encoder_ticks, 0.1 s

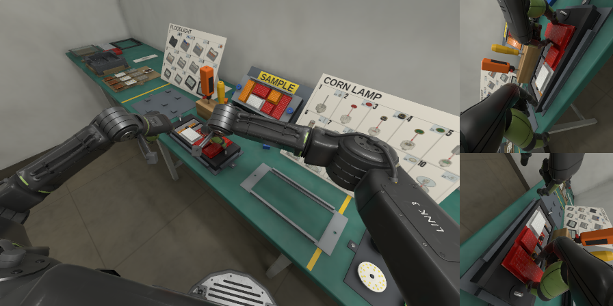R joints 81 -4 -89 73 48 -63 21, 543 155 50, 30 -24 -92, 55 84 -3, 20, tips 14 22 124, 15 68 126, 6 45 63, -10 43 56, -22 42 51. L joints 27 63 -24 120 39 -70 -4, 498 357 80, 31 46 -83, -84 55 -1, 36, tips 15 -12 124, 15 -81 126, 6 -44 74, -10 -40 66, -21 -39 60. Torso joints 346. Base. Head 12 48. Camera 99 20 509, 65 14 -75, 21 -98 0
2970,2001,1032,2875,2594,1333,2284,20,14,22,124,15,68,126,6,45,63,-10,43,56,-22,42,51,2355,2765,1778,3418,2494,1255,2000,36,15,-12,124,15,-81,126,6,-44,74,-10,-40,66,-21,-39,60,346,0,0,2048,2185,2595

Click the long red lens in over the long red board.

2958,2018,1024,2906,2554,1346,2317,5,16,40,120,17,50,120,6,45,63,-10,42,56,-22,42,51,2356,2765,1778,3418,2494,1254,2000,36,15,-12,124,15,-81,126,6,-44,74,-10,-40,66,-21,-39,60,346,0,0,2048,2186,2595
